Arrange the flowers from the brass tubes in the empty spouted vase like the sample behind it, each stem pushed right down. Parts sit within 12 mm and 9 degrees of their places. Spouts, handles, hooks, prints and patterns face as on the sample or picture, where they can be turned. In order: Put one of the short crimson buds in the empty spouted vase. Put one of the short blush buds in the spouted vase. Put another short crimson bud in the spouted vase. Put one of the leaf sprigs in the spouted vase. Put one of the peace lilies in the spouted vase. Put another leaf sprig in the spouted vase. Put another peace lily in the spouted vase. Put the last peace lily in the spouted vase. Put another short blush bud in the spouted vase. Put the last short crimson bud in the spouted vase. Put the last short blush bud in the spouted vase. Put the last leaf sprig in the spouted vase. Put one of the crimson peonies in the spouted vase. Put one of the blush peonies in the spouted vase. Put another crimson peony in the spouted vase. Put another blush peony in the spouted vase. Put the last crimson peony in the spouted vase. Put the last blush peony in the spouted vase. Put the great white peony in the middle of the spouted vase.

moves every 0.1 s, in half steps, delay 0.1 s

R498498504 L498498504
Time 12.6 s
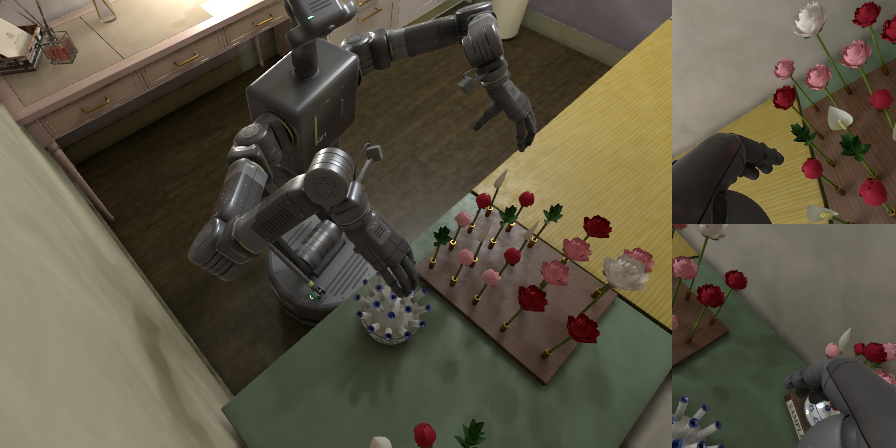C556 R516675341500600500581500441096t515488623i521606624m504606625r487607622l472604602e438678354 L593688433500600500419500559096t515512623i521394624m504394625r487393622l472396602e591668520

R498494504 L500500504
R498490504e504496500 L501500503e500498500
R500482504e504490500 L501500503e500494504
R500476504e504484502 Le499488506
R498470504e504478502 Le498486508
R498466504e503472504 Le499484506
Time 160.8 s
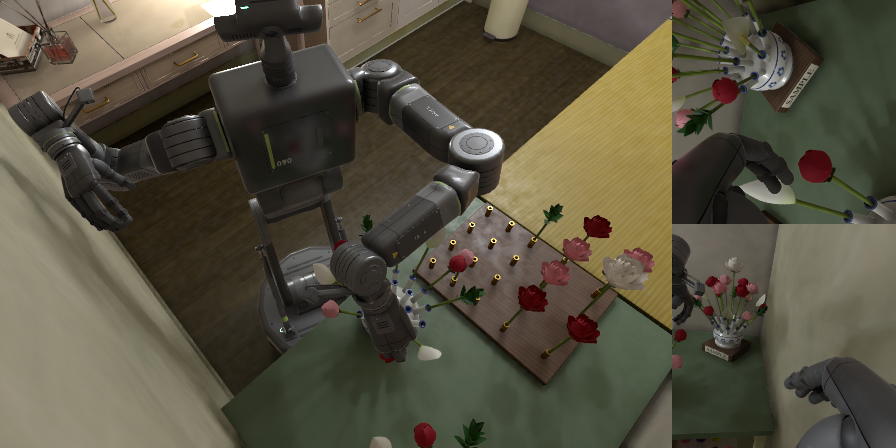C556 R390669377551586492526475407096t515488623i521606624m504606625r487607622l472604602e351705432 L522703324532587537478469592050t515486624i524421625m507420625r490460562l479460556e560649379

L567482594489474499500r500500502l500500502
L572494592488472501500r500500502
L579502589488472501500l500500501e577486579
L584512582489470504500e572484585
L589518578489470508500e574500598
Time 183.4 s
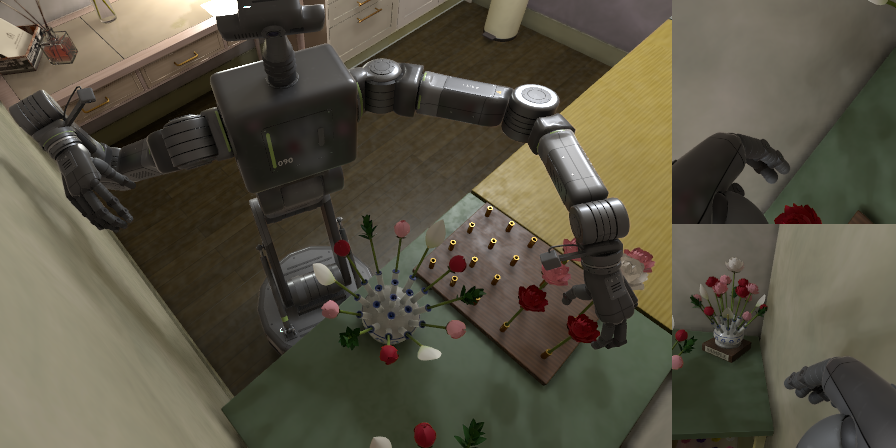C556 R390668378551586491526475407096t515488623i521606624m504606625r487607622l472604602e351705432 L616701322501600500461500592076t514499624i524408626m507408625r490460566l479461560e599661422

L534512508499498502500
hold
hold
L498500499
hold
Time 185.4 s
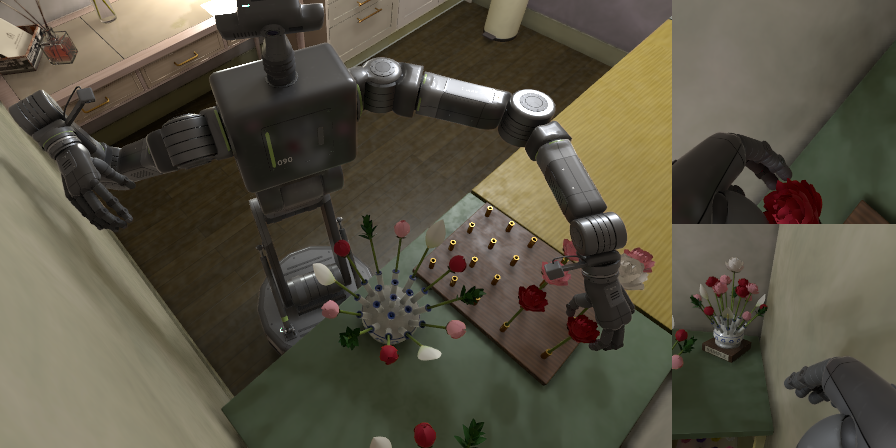C556 R390669378551586491526475407096t515488623i521606624m504606625r487607622l472604602e351705432 L619715323500600499460501592058t515489624i523416625m506416625r490460561l479460555e599666423

L503504499t500489499i500504500r500500497l500500498
L501486498t501485499i500505500m500508499l500500498
L501462498500500500500i500506500r500499497l500500498
L499438497t500485498i500507499m500509498l500499498
L496424500m500510498
L479410498r499499499e497462496
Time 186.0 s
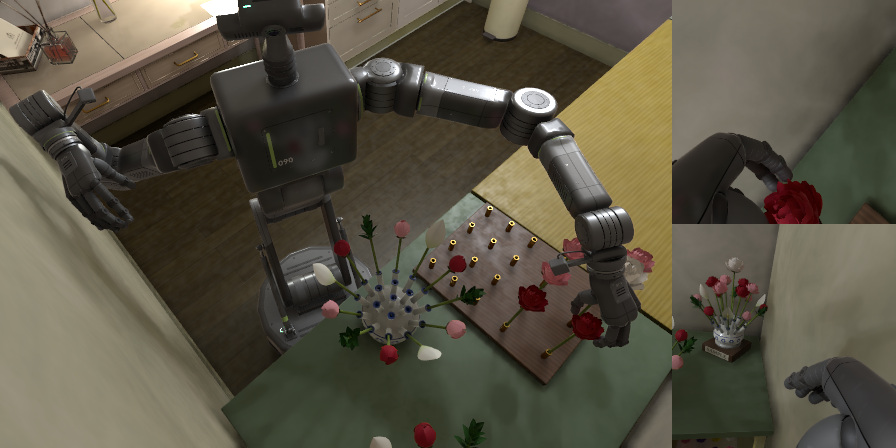C556 R390669378551586491526475407096t515488623i521606624m504606625r487607622l472604602e351705432 L619707323500600499460501591054t515487624i524418625m506418625r490459557l479459552e599662423

L460402496501504498500m500509499l500499499e496456494
L443400494502506496500e494456490
L431402495503508495500r500498499e492458489
L422410495503512495500e490460488
L417414496504514493500t501485498i499507500m500510498
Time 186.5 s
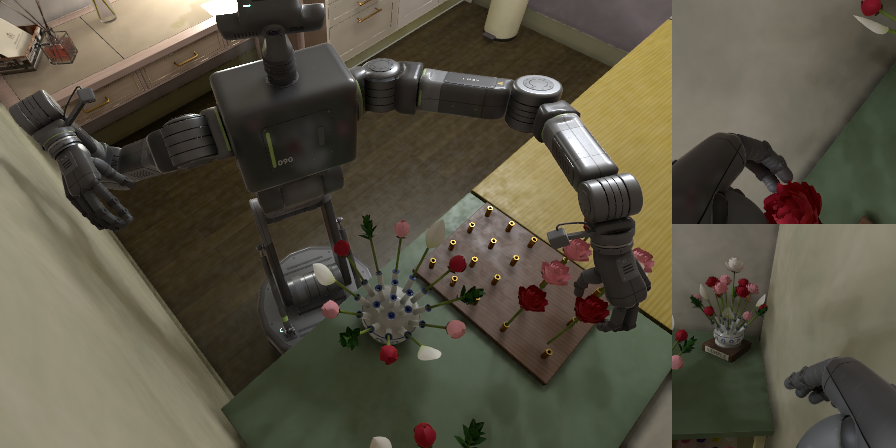C556 R390669378551586491526475407096t515488623i521606624m504606625r487607622l472604602e351705432 L608684323502600500463501593052t515486624i524419625m506419625r490458556l478458551e598653422

L411418495504514493500
L407424498505514494500
L404432499505514494500
L401438502505516494500
L395444504505516494500e472458470
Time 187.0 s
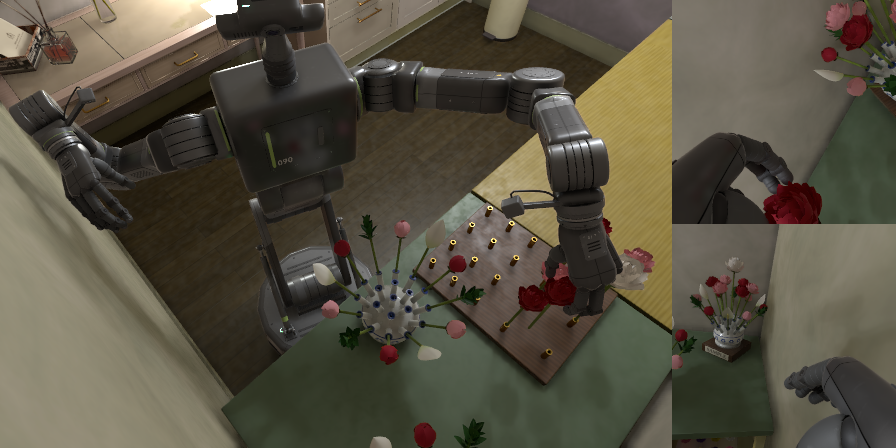C556 R390669378551586491526475407096t515488623i521606624m504606625r487607622l472604602e352705432 L583663323510600503476500597049t515485624i523421625m507420625r490457556l478458551e593642415

L392454506505514494500e470458471
L388466509505514494500e469464469
L386478512505514494500e469470469
L386494517505514494500
L387508520505514494500
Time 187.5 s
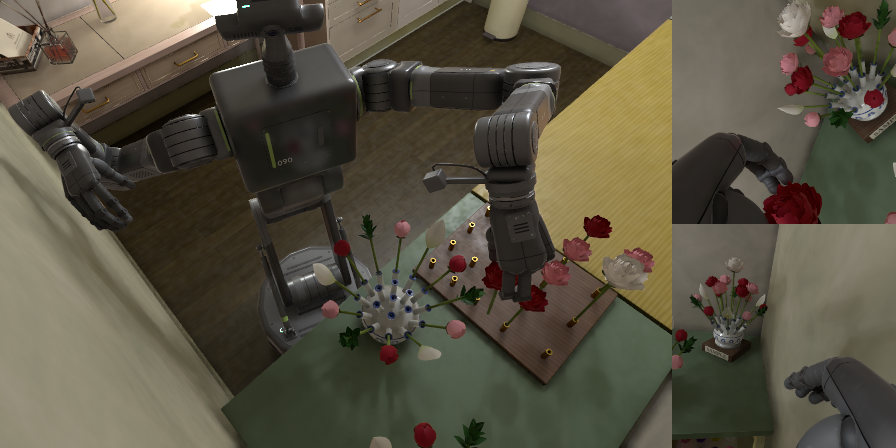C556 R390669378551586491526475407096t515488623i521606624m504606625r487607622l472604602e351705432 L554653326516599505489497599048t515484624i523421625m507421625r490457556l478458551e585633407

L388522522505516494500
L392532524507514495500
L397542527507514495500e464490464
L399550528507514495500
L403556528507514495500
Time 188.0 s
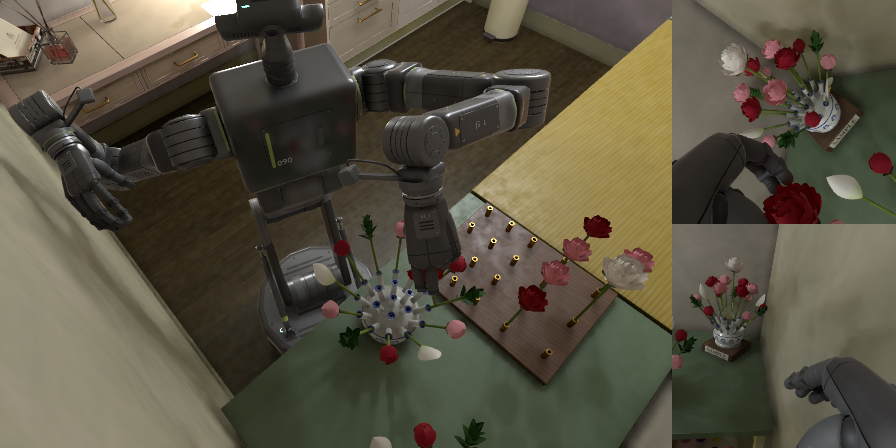C556 R390669378551586491526475407096t515488623i521606624m504606625r487607622l472604602e351705432 L528660332523597507500492600048t515484624i523421625m507421625r490457556l478458551e578631400

L407564529507512495500
L414568529504508496500
L421566528503506499500
L439558523502504501500
L460544518t499486498i501505500m499508498
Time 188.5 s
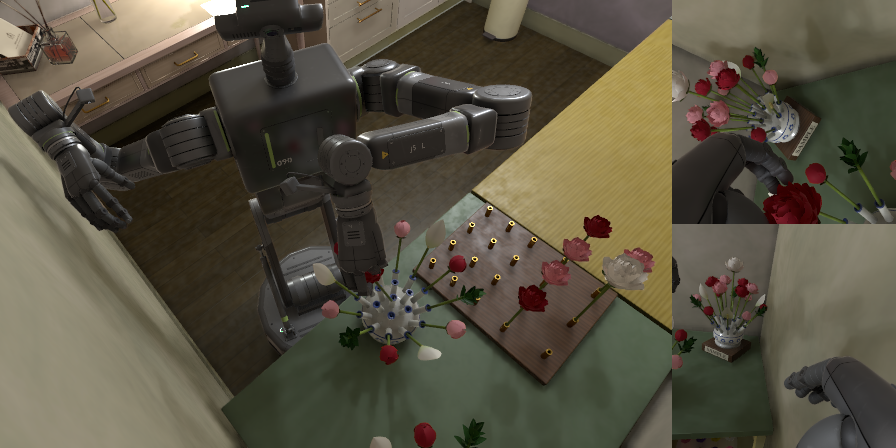C556 R390669377551586491526475407096t515488623i521606624m504606625r487607622l472604602e351705432 L503677340528596509509488599048t515484624i523421625m507421625r490457556l478458551e566634388

L482526509e485500490
Le493498496
hold
L503498499
hold
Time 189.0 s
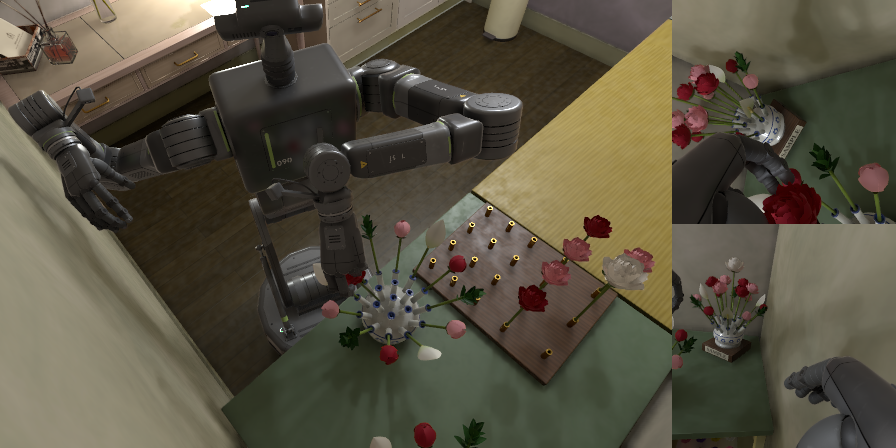C556 R390669378551586491526475407096t515488623i521606624m504606625r487607622l472604602e351705432 L499682342528596509509488599047t514483624i524421625m506421625r490457556l478458551e564634386

hold
hold
L504500497t502487498
hold
hold
hold
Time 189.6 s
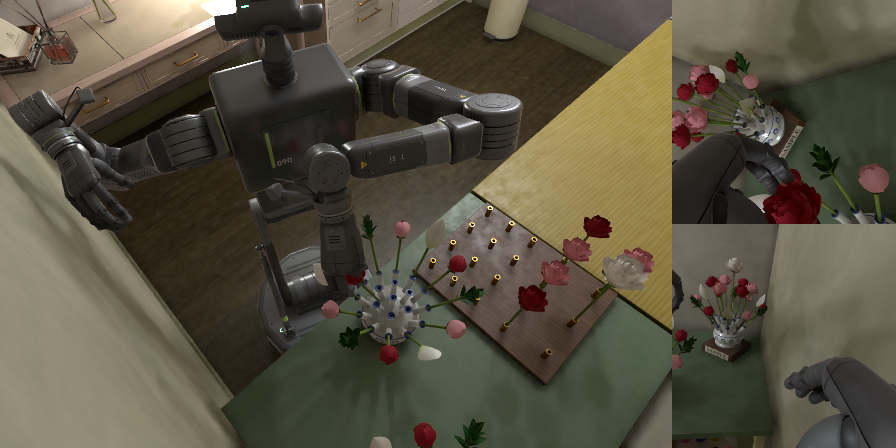C556 R390669378551586491526475407096t515488623i521606624m504606625r487607622l472604602e351705432 L499682342528596509509488599047t515483624i524421626m506421625r490457556l478458551e564634386

L506500501498500504500
L508500502496500507500
L509502504496500509500
L509506504496500509500
L510510503
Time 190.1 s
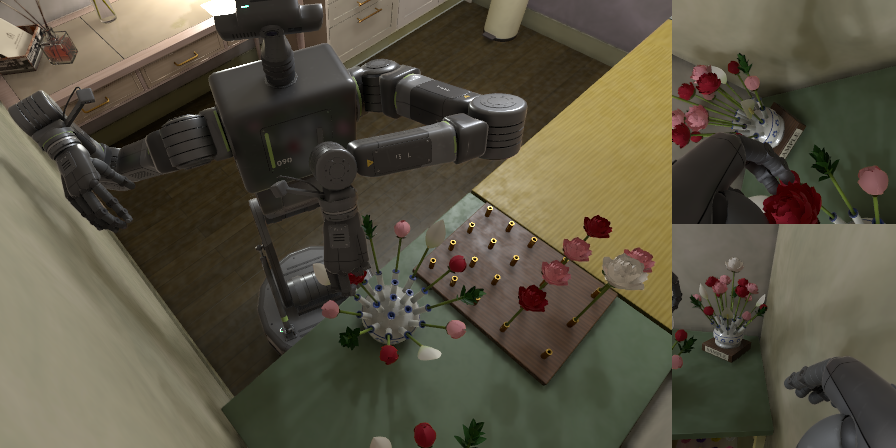C556 R390669378551586491526475407096t515488623i521606624m504606625r487607622l472604602e351705432 L500683343523597507510491599047t515483624i524421626m506421625r490457556l478458551e568636388

L509512500
L506518501
L508520502
L511524501
L513526502
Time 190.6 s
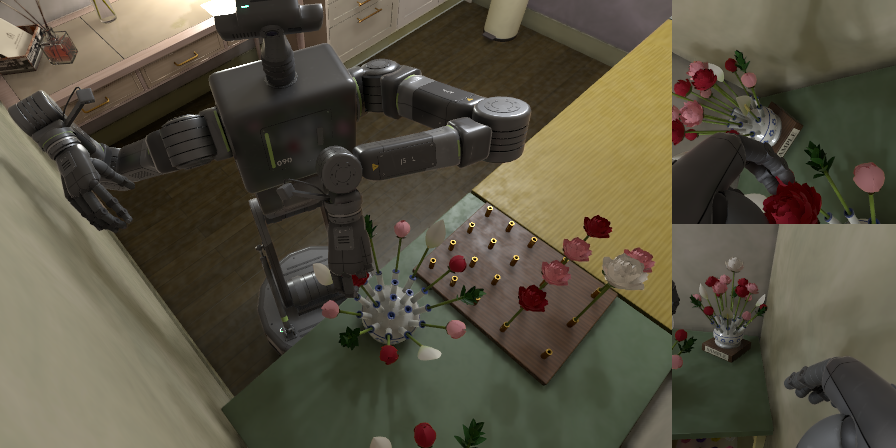C556 R390669378551586491526475407096t515488623i521606624m504606625r487607622l472604602e351705432 L501687343522597506510491599047t515483624i524421626m506421625r490457556l478458551e570639388

L514532503
L514536503
L513534502
L513532502
L511522501
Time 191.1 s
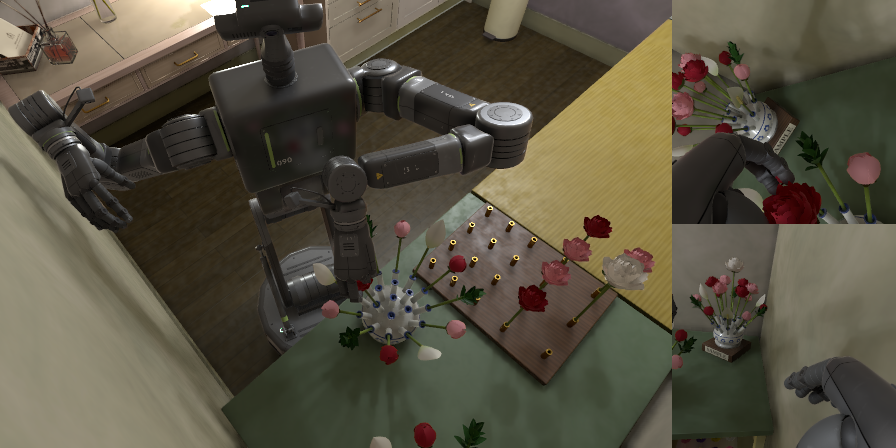C556 R390669378551586491526475407096t515488623i521606624m504606625r487607622l472604602e351705432 L504694344522597506510491599047t516483624i524421625m506421625r490457556l478458551e572643389

L508514502
L504508500
hold
hold
hold
L504500500t500494499i499502499m500504499
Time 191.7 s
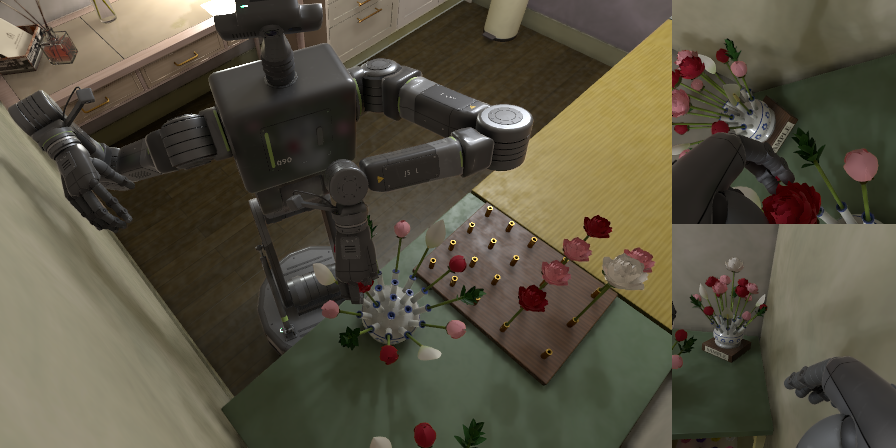C556 R390669378551586491526475407096t515488623i521606624m504606625r487607622l472604602e351705432 L504696344522597506510492599047t516483624i524421625m506421625r490457556l478458551e573644389

L503494499t500501500i500500501m500500501
L499480497i500499500m500499500e494484499
L497464496t500501500i500498500m500498500e488472501
L504454500t500502500i500497500m500498500
L520456505t500507500i500494500m500493500r500502504l500502503
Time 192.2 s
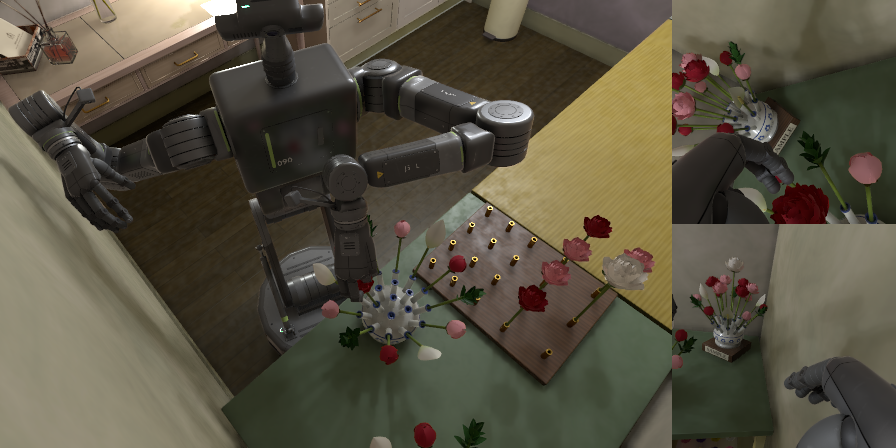C556 R390669377551586491526475407096t515488623i521606624m504606625r487607622l472604602e351705432 L504690344522597506510491599051t516485624i524419626m506419625r490457556l478458551e572640390

L554464513499498502500t500512500i500490500m500489500r500501503l500501503
L583472521497496501500t500512500i500491500m500490500r500502506l501502506
L606476526497494501500m500495500r500500504l500501504
L611480529497490501500r500500504l500500503
L615482529496486503500r500500502l500500502e569512595
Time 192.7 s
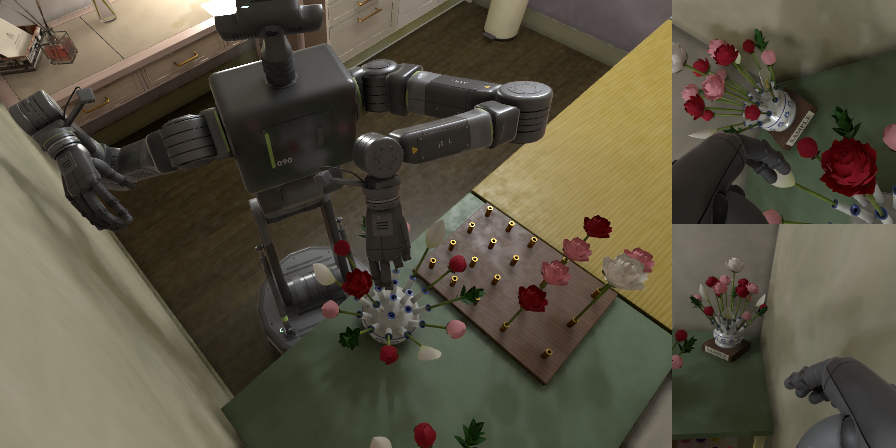C556 R390669378551586491526475407096t515488623i521606624m504606625r487607622l472604602e351705432 L521683348521598505507493600075t515498624i524409626m506408625r490459562l478460557e583640401

L614486526496484503500r500500502e562512600
L615486524496484504500
L615490524496482504500r500501501l501500501
L618488523494482504500r500501501
L617492521496482503500r500501501
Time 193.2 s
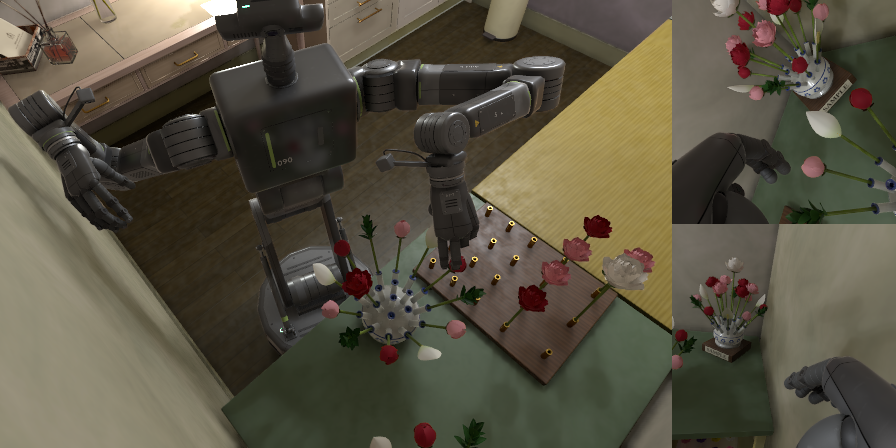C556 R390669378551586491526475407096t515488623i521606624m504606625r487607622l472604602e351705432 L550679355517599504492498600076t515499624i524408626m506408625r490459565l479460559e598645426

L619492517496482503500
L617494516496482504500
L617494516496480504500e509520576
L618496514496480504500e504512569
L617496512496480503500e502514555
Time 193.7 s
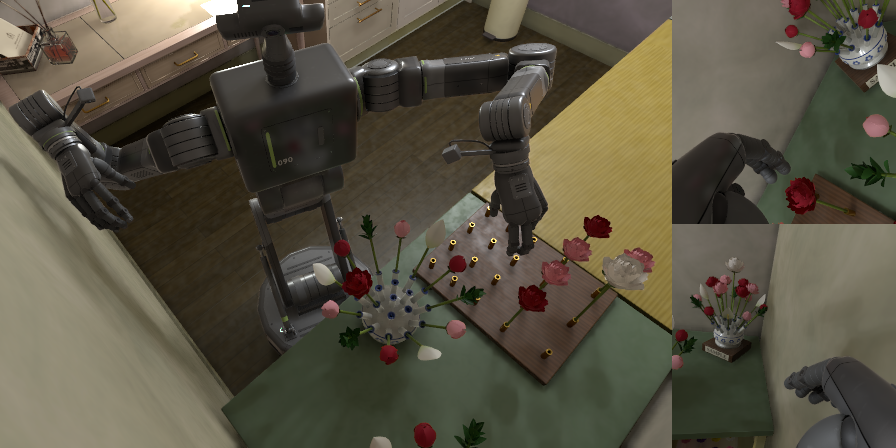C556 R390669378551586491526475407096t515488623i521606624m504606625r487607622l472604602e351705432 L582678361512599502474501597076t515499624i524408626m506408625r490460566l479460559e603652451

L618498510496482504500e500518545
L619502508496482504500e499516533
L620504506497482505500e499512524
L619506504498480504500e499506515
L617508503498480504500
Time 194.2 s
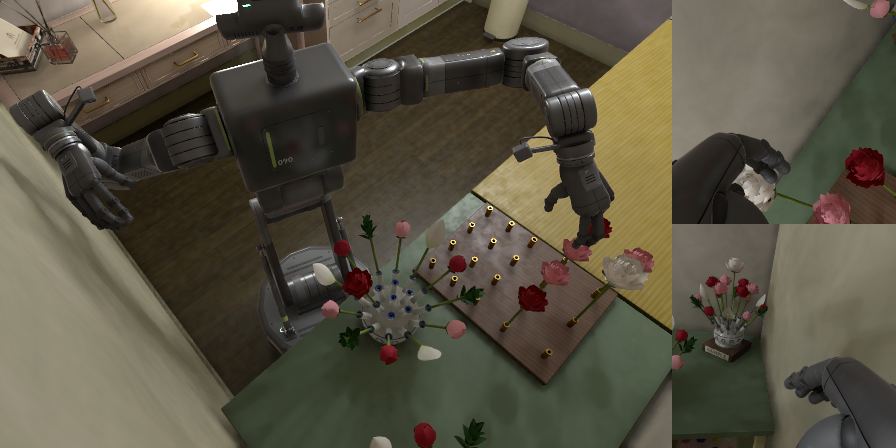C556 R390669378551586491526475407096t515488623i521606624m504606625r487607622l472604602e351705432 L609678363507600501461502592076t515499624i524408626m506408625r490460566l479460559e603655458

L618510501496480503500
L616516500497482505500
L614522499497482505500
L613528498498482504500
L609536496498484504500
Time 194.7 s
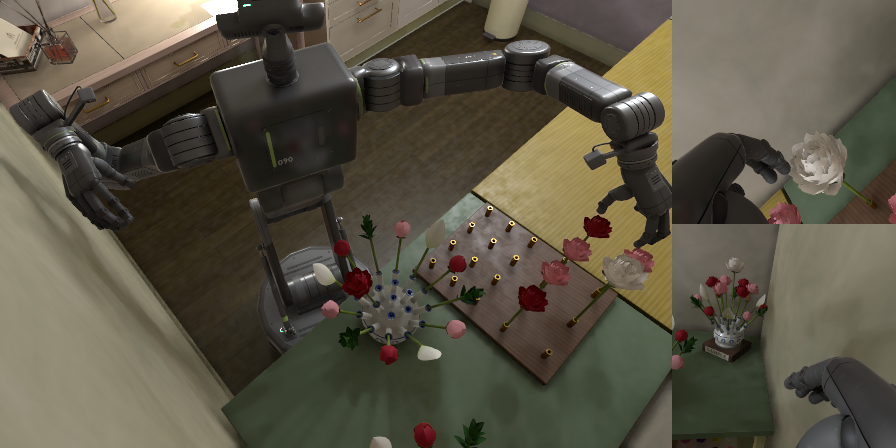C556 R390669378551586491526475407096t515488623i521606624m504606625r487607622l472604602e352705432 L639682364502600500446501584076t515499624i524408626m506408625r490460566l479460559e604656456

L604548494499486502500
L589562493499490502500e500506460
L569572492500494500500e500512464
L544570493500496500500e499514475
L521560495501498498500
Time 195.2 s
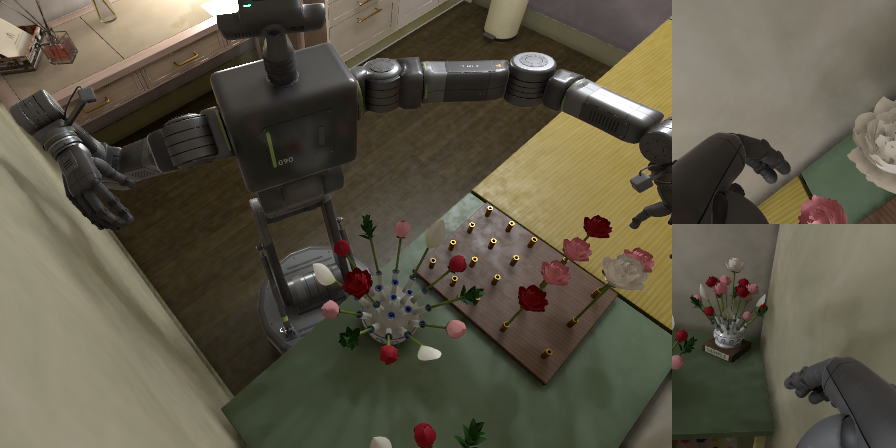C556 R390669378551586491526475407096t515488623i521606624m504606625r487607622l472604602e351705432 L663699363499600500438500578076t515499624i524408626m506408625r490460566l479460559e604659445

L504534496
hold
L497498496500500500500
hold
hold
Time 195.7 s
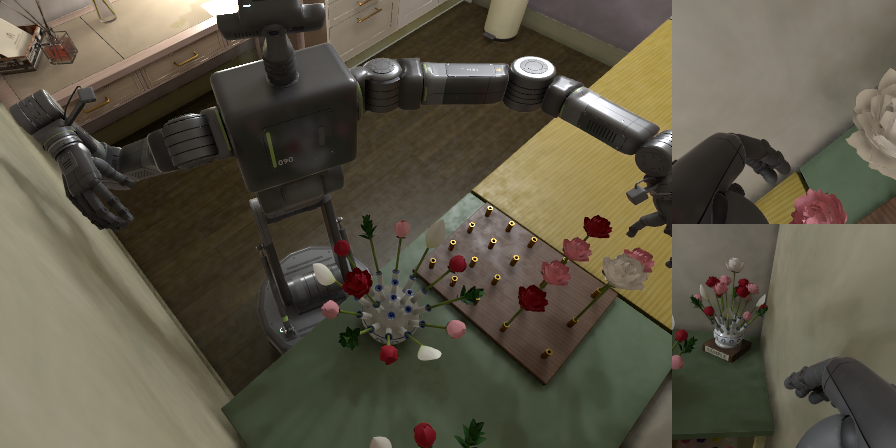C556 R390668378551586491526475407096t515488623i521606624m504606625r487607622l472604602e351705432 L664703363500600500437500578076t515499624i524408626m506408625r490460566l479460559e604660445

L498520495t500493500i500503499m500505500
L498540495
L497552496t499494500i500504500m500505500
L499546497t499494500i500506500m500505500
L499538497t500495500i500506500m500505500
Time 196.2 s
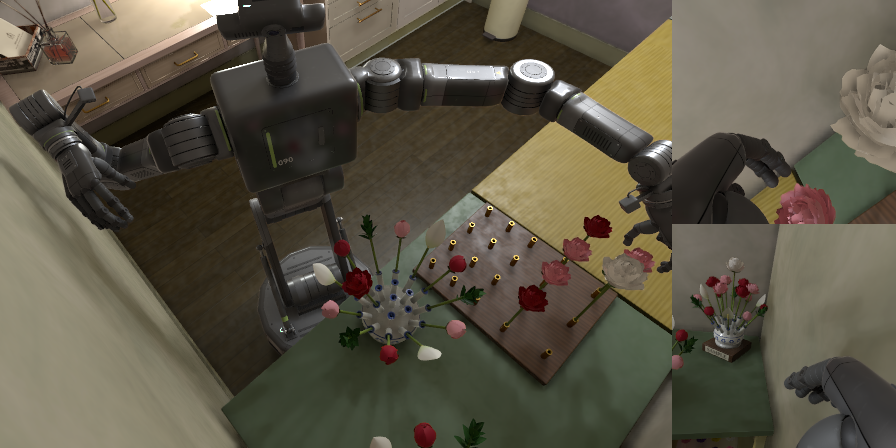C556 R390668378551586491526475407096t515488623i521606624m504606625r487607622l472604602e351705432 L663711362500600500438500578064t515492624i524413625m506414625r490460566l479460559e604662445

L499526497t500495500i500505500m500505500
L499514497t500499500i500501500m501500500
Lt500495500i499503500m500502500
Lt501490500i499504500m500503499r500500497l500500497
hold
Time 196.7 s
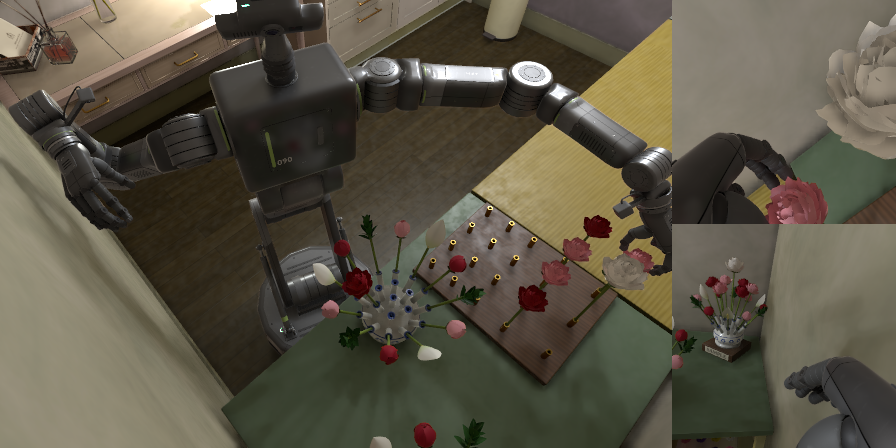C556 R390669378551586491526475407096t515488623i521606624m504606625r487607622l472604602e351705432 L663714362500600499438501578058t515490624i524416625m506416625r490460566l479460559e604664445

Lt501491500m500504500r500500497
Li500505500r500500497l501499498
hold
Lr500500497l500499498
hold
L501496498t501488499i499507500m500506499r500499497l500500498
L499474497500500500500t501486499l500499498
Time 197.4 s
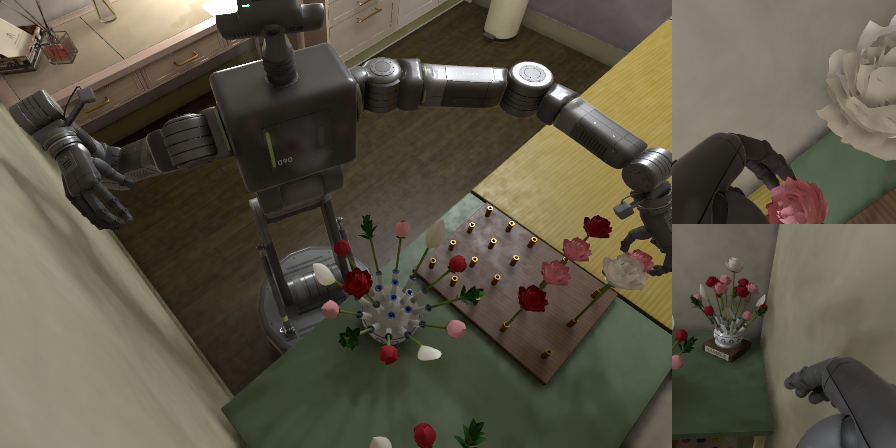C556 R390669378551586491526475407096t515488623i521606624m504606625r487607622l472604602e351705432 L663714362500600499438501578056t515488624i524417625m506417625r490460559l479459554e604664445

L500450496t501485499i499509500m500508499l500499498
L499428497r499499499l500499498
L496414496t501485498
L493398496500502500500r500499499e497464492
L487388494502504501500
